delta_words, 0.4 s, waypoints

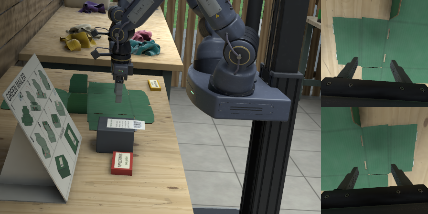R -143 544 2102, 0 100 -7, -12 7 99, 76. L -101 546 1777, -1 100 8, -13 -8 99, 76. Base. Camera 637, 3 31 95, 100 -9 0

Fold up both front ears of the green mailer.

R right 93 down 48 away 18 tipaway 0 L right 95 down 46 away 7 tipaway 0 B500500500
